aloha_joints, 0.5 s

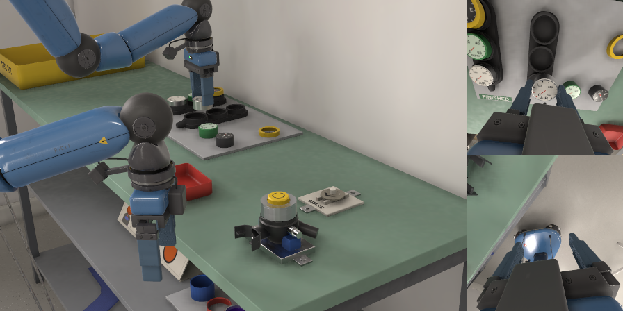R joints -8 7 99 0 -106 8, 474 -161 45, 0 0 -100, 0 -100 0, 94. L joints 43 21 86 0 -107 -8, 431 543 81, 0 0 -100, 57 -82 0, 50. Torso joints 788. Base. Camera 709 -1014 564, -12 92 -38, 99 11 -4
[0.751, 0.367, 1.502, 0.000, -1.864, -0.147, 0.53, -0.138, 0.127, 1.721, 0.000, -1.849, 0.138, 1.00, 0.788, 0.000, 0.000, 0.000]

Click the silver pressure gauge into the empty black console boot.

[0.784, 0.321, 1.551, -0.001, -1.867, -0.217, 0.41, -0.138, 0.127, 1.722, 0.000, -1.849, 0.138, 1.00, 0.788, 0.000, 0.000, 0.000]
